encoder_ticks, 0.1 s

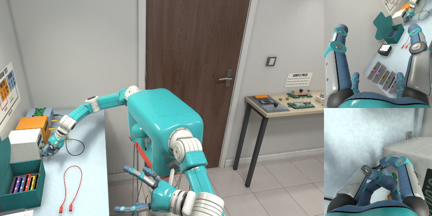R joints 46 53 -45 108 40 -78 120, 554 -273 38, 57 -1 -82, 36 -90 26, 0, tips 0 19 94, 13 0 120, 0 15 120, 19 0 71. L joints 11 62 56 102 -55 90 -109, 340 473 395, 58 -80 -15, -79 -60 13, 126, tips 0 73 123, 73 0 123, 0 -73 123, -73 0 123. Torso joints 401. Base. Camera 513 950 914, -41 -78 -46, -89 45 4
2577,2656,1534,3281,2504,1164,3411,0,0,19,94,13,0,120,0,15,120,19,0,71,2178,2758,2682,3207,1427,3077,806,126,0,73,123,73,0,123,0,-73,123,-73,0,123,401,0,0,2048

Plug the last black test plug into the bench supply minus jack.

2584,2652,1536,3260,2508,1173,3398,0,0,24,86,-7,0,106,0,-7,106,17,0,79,2178,2758,2679,3206,1426,3077,806,126,0,73,123,73,0,123,0,-73,123,-73,0,123,401,0,0,2048
